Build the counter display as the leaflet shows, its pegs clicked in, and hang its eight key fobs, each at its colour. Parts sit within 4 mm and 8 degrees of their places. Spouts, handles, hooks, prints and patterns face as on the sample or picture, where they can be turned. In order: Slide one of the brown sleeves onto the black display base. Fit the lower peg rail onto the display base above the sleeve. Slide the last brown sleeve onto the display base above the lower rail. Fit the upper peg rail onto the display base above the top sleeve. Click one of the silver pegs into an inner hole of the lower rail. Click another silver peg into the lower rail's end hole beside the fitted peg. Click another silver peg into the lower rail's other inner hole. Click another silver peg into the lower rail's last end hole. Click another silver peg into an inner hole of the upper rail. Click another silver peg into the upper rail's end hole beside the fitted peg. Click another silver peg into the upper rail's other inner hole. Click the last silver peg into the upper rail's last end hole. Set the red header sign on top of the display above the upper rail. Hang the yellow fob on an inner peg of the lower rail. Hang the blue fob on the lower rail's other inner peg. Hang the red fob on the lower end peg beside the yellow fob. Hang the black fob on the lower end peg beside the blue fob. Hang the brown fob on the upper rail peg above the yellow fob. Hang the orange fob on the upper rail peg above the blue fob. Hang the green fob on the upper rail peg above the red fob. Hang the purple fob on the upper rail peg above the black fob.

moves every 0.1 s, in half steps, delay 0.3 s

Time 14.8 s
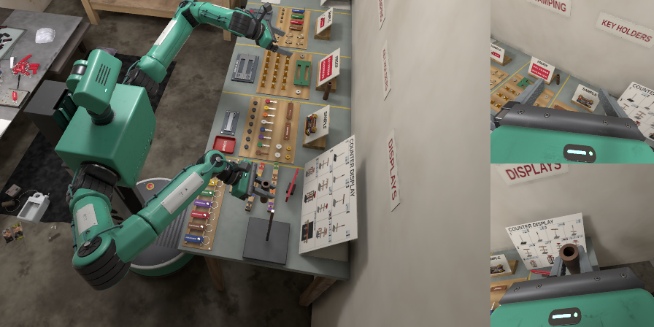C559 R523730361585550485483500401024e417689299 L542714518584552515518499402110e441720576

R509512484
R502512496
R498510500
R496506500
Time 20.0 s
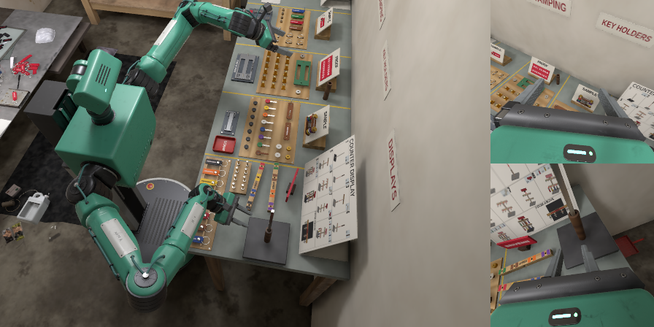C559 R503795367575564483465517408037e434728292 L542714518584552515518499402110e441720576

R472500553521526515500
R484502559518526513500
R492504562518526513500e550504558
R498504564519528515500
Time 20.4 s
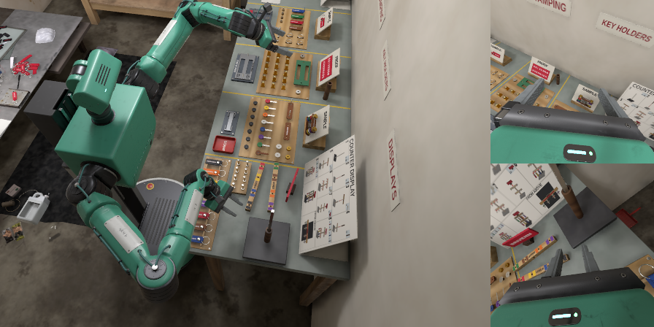C559 R493795377563575482446527421037e441728298 L542714518584552515518499402110e441720576

R500502564518528513500
R500504564516528513500
R498504564514528514500
R498504566514528514500
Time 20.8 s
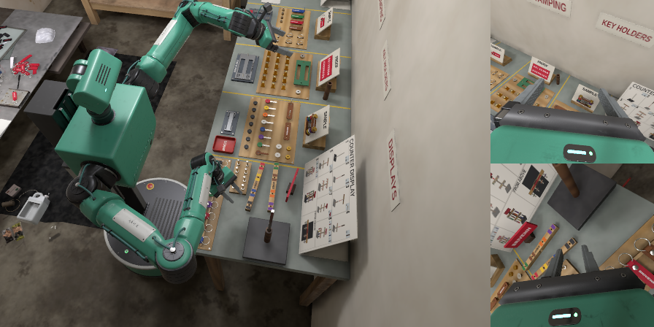C559 R492795391550584481427530438037e451729310 L542714518584552515518499402110e441720576

R500504564514530514500
R504506560512530514500e528512559
R508508556510530514500e526516561
R520508549510532514500e522522553
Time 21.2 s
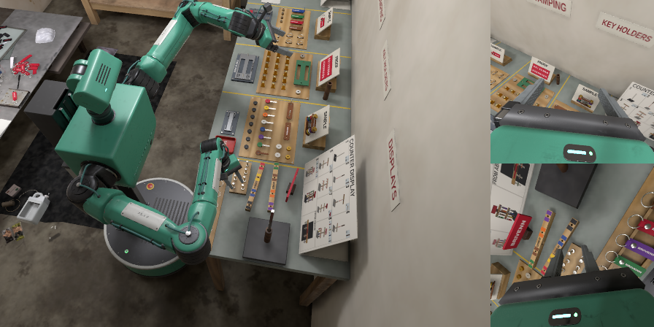C559 R493797406537591481412527460037e460733324 L542714518584552515518499402110e441720576

R527512541508532514500
R537518533508532514500
R545518526506532514500
R549520522506532514500
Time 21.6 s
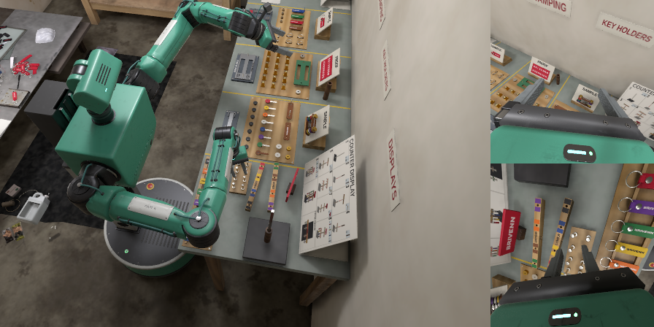C559 R496799418522596481403519485037e466737337 L542714518584552515518499402110e441720576

R551522522504530512500
R549520520502530512500
R545516518502528512500
R532512513502522508500
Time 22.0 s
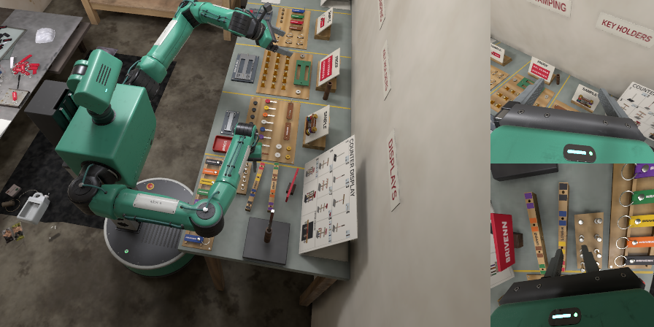C559 R507804425506598482401508510037e469743347 L542714518584552515518499402110e441720575

R518508507500514504500
R506502502 L496496496
hold
hold
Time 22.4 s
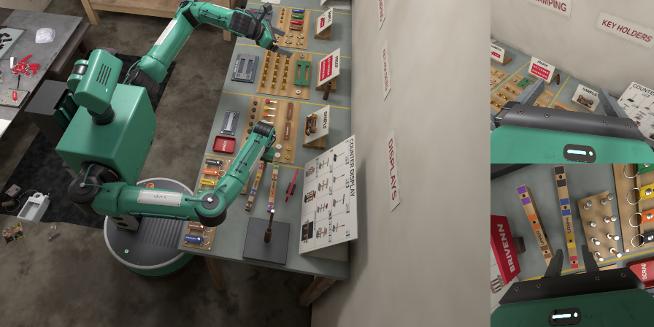C559 R516808428494598483404499529037e471747357 L542714518584552515518499402110e441720575

hold
R498508498
R498520496
R496536492
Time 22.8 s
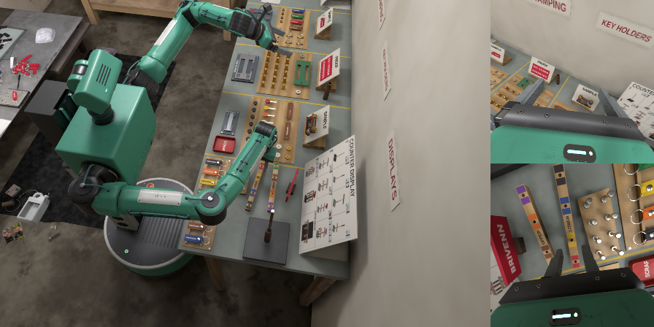C559 R516808429494598483405499530037e471748359 L542714518584552515518499402110e441720575

R496550490502500498500e500524498
R496550490
R496538492
R496524494
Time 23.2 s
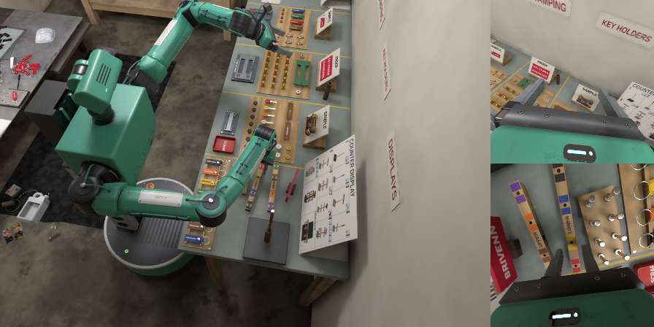C559 R516814428494598483405499530037e471751358 L542714518584552515518499402110e441720575

R498512496
hold
hold
R498498498500500500463
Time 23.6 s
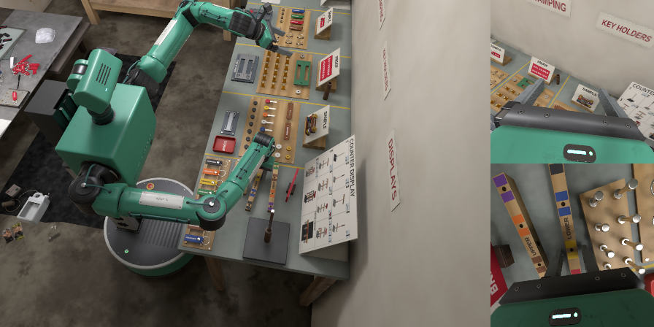C559 R516822427495599484405500530037e471755357 L542714518584552515518499402110e441720576

hold
hold
hold
R496494498
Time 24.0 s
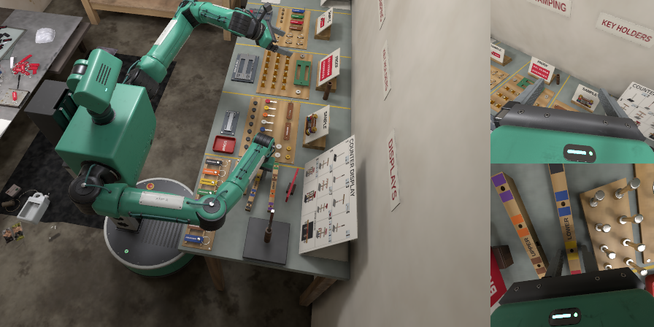C559 R516823426495599484405500530025e470755357 L542714518584552515518499402110e441720576

R496480498
R498462498500500498500
R500442492498500494500
R501426484496500486500e502450486
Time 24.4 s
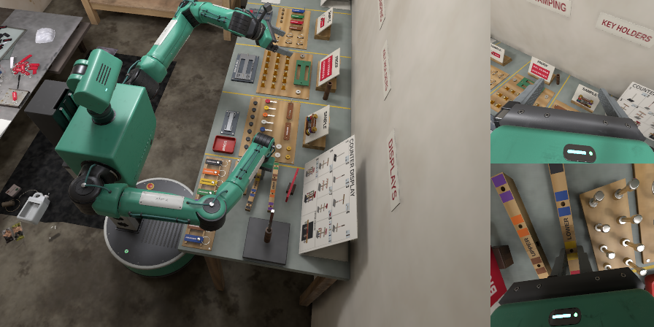C559 R516822426495599484405500530022e470755357 L542714518584552515518499402110e441720576

R505420476491498478500
R507422468489498472500
R507424464489498468500
R507426462489500466500
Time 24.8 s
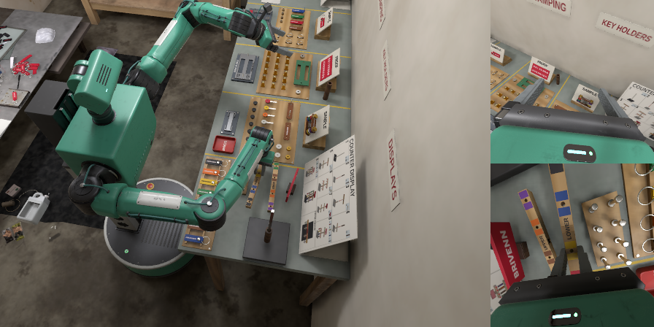C559 R516809424502598481405508529022e471748354 L542714518584552515518499402110e441720575

R507424464491500466500
R507424464491498466500e485440472
R507424464489498466500
R505422466489498466500
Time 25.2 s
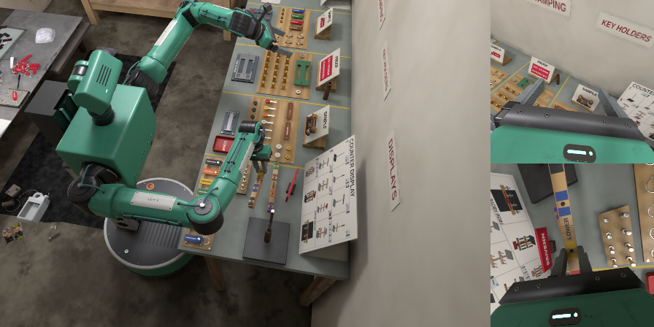C559 R518792417526593473410533527022e469735347 L542714518584552515518499402110e441720575

R505422466491498466500
R505422464491498466500
R505422464491498466500
R505422464491498466500
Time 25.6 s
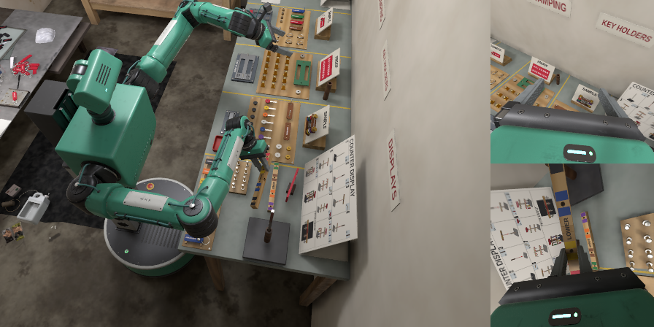C559 R520775409550580468421557522022e465723340 L542714518584552515518499402110e441720576

R505422464491498466500e475458475
R505426462491498466500e473460473
R505434458493496466500e471470467
R504448450493496466500
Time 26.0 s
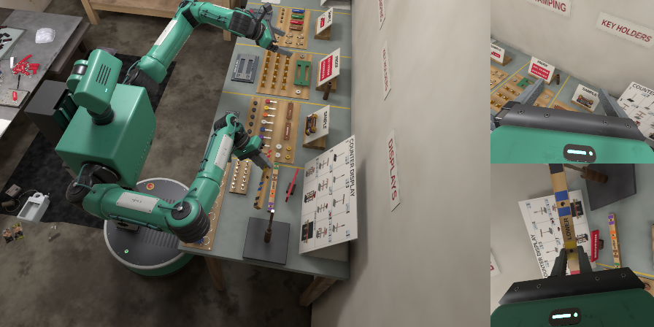C559 R522758401569563464438577516022e459713333 L542714518584552515518499402110e441720575

R502462440493496466500
R502476432493496466500
R503486426493496466500
R501492424493496466500e468514443
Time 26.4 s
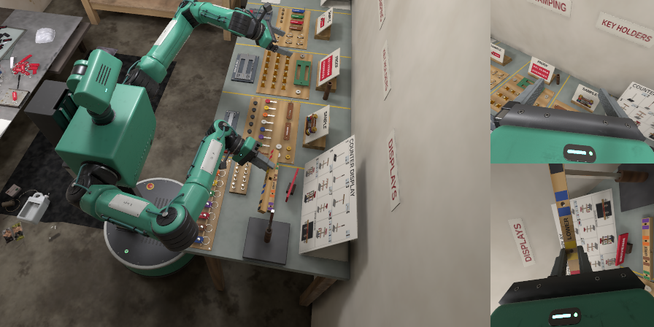C559 R524745392584540463460591509022e453706325 L542714518584552515518499402110e441720575

R499496426493496468500e466516445
R500498434493496470500e470520451
R500498450495498478500
R499496468498498486500
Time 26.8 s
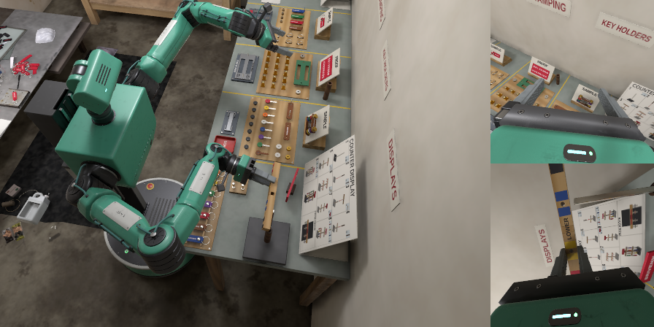C559 R524743375592515464485599503022e445708312 L542714518584552515518499402110e441720576

R497498484
R498498496498500498500
hold
hold
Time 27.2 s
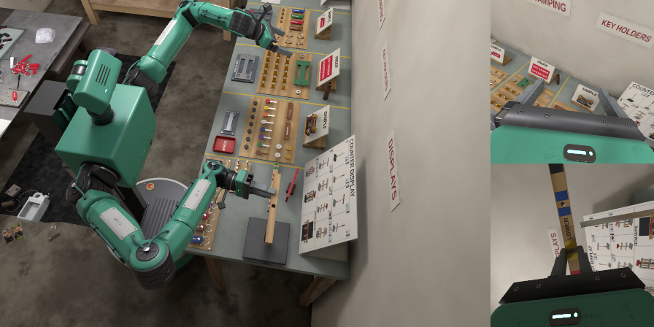C559 R525743366594501466499600500022e440712304 L542714518584552515518499402110e441720576

R496504498
R496510496502500498500
R496514496
R496516498
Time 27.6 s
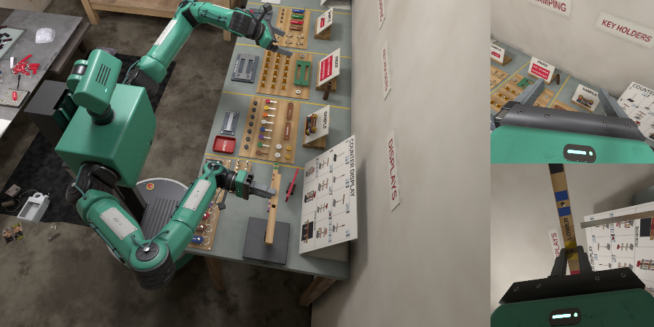C559 R525743366594500466499600499022e440712303 L542714518584552515518499402110e441720576

R496512500500502500500
R498506500
R496502498
hold
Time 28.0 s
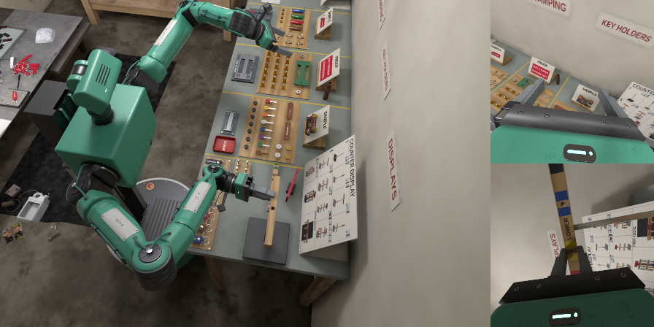C559 R525746366594500466500600500022e440714303 L542714518584552515518499402110e441720576

R496498498500500500500
hold
R496500498
R496508498
R496522500e508508504
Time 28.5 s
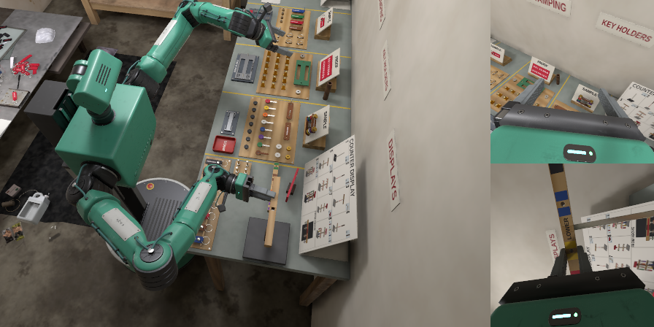C559 R525747366594500466500600500022e441715303 L542714518584552515518499402110e441720576

R496540500e514518508
R496556500e520530509
R496568500e522538507
R496572500e522542507
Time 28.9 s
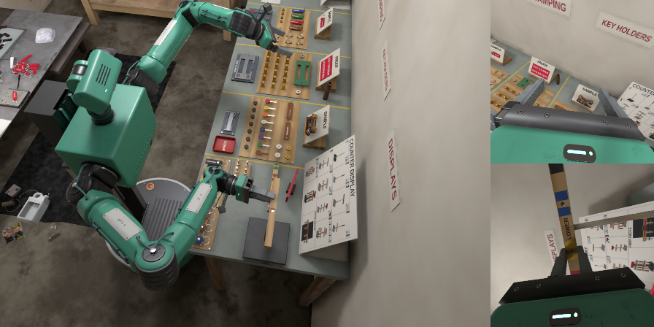C559 R525751366594500466500600500022e442715304 L542714518584552515518499402110e441720576

R496574500e522544509
R496572500e522544513
R494572500e520544511
R494570500e518544511
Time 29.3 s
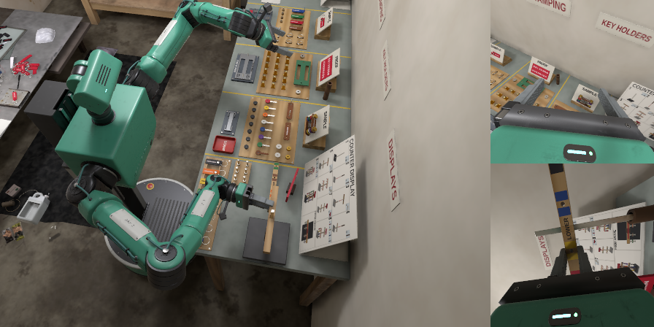C559 R525766366594500466500600500022e446723305 L542714518584552515518499402110e441720576

R494560500e516542513
R496550500e512538510
R496534500e508532506
R494522500500500500514e502526498
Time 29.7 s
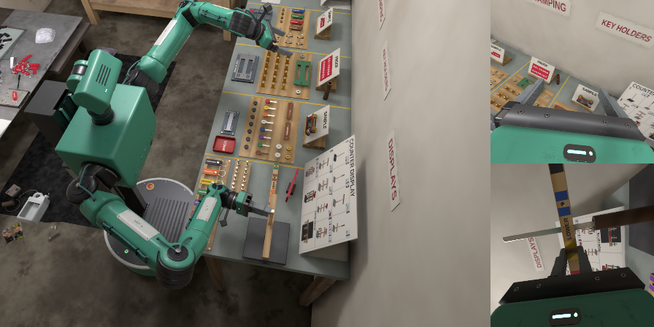C559 R525782366594500466500600500022e450732308 L542714518584552515518499402110e441720576

Re500518498
hold
R498498500
hold
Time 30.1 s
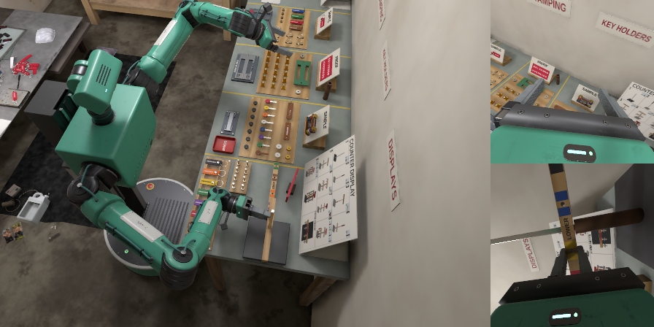C559 R524789366594500466499600499032e452739309 L542714518584552515518499402110e441720576

hold
hold
hold
R486498502 L504508502500500500460
R472496507 L514522508500500500460
